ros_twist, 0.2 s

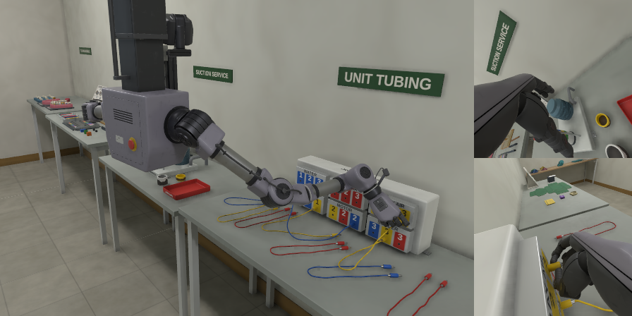R 550 -729 124, 62 -27 -74, -59 -78 -21, 0, tips 7 45 105, 22 61 110, 5 46 63, -12 43 56, -28 40 51. L 464 483 297, 9 34 -94, -98 -12 -14, 96, tips 15 12 123, 26 -105 124, 5 -106 125, -16 -106 122, -40 -102 103. Base. Camera -692 -1106 730, 69 66 -31, 69 -72 1

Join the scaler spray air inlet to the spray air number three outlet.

right_twist: {linear: {x: 0.007, y: 0.000, z: 0.000}, angular: {x: 0.00, y: 0.00, z: 0.00}}
right_gripper: {position: 0.000}
right_thumb: {thumb_x: 0.000, thumb_y: 0.006, thumb_z: 0.002}
right_index: {index_x: 0.001, index_y: -0.005, index_z: -0.007}
right_middle: {middle_x: 0.000, middle_y: 0.000, middle_z: 0.000}
right_ring: {ring_x: 0.000, ring_y: 0.000, ring_z: 0.000}
right_little: {little_x: 0.000, little_y: 0.000, little_z: 0.000}
left_twist: {linear: {x: 0.025, y: 0.001, z: 0.009}, angular: {x: 0.00, y: -0.02, z: 0.00}}
left_gripper: {position: 0.096}
left_thumb: {thumb_x: 0.000, thumb_y: 0.000, thumb_z: 0.000}
left_index: {index_x: 0.000, index_y: 0.000, index_z: 0.000}
left_middle: {middle_x: 0.000, middle_y: 0.000, middle_z: 0.000}
left_ring: {ring_x: 0.000, ring_y: 0.000, ring_z: 0.000}
left_little: {little_x: 0.000, little_y: 0.000, little_z: 0.000}
cmd_vel: {linear: {x: 0.000, y: 0.000}, angular: {z: 0.00}}
